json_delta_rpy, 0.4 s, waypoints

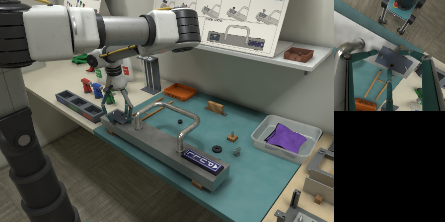R 403 34 82, 0 3 -100, 5 100 3, 75, tips 0 -47 199, 36 22 201, -37 22 201. Base. Camera -146 -763 672, 61 59 -52, 66 -75 -8

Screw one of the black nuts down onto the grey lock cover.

{"arm": {"position": {"x": 0.7, "y": 0.1, "z": 8.7}, "grip": 0.51, "thumb": {"thumb_x": 0.0, "thumb_y": -4.4, "thumb_z": 0.5}, "index": {"index_x": 7.8, "index_y": 3.3, "index_z": -1.6}, "middle": {"middle_x": -6.9, "middle_y": 3.4, "middle_z": -1.6}}, "base": {"forward": 0.0, "left": 0.1, "turn_left": 0.0}}
